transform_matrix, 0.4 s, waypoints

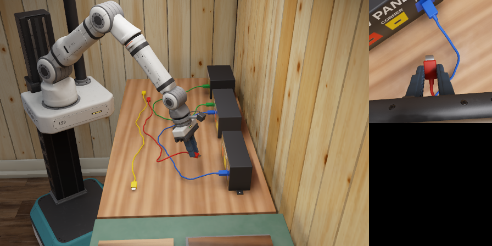R 656 291 98, 30 16 -94, 49 -87 0, 20. Base. Camera 1619 -412 935, -71 49 -51, 57 82 0
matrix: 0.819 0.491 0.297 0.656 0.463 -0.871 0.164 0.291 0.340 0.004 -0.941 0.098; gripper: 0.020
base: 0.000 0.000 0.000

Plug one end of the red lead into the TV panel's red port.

matrix: 0.534 0.824 0.189 0.623 0.774 -0.567 0.284 0.379 0.341 -0.005 -0.940 0.063; gripper: 0.000
